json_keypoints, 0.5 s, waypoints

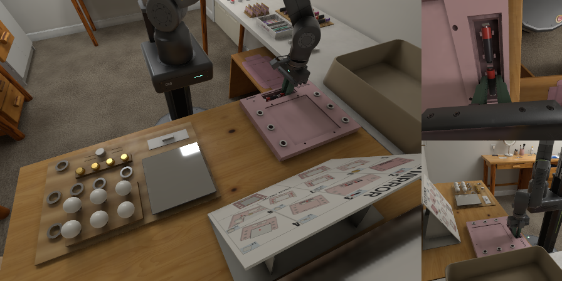R 386 350 21, 1 0 -100, -100 -1 -1, 15. Base. Camera 858 -136 553, -56 19 -81, 36 93 -3
{"arm": {"points": [385.6, 349.8, 141.5, 403.8, 349.9, 21.6, 368.9, 349.5, 21.4]}, "base": [0.0, 0.0, 0.000]}

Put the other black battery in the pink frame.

{"arm": {"points": [385.9, 343.2, 180.9, 411.5, 343.4, 61.0, 361.4, 342.8, 60.8]}, "base": [0.1, -0.2, 0.000]}
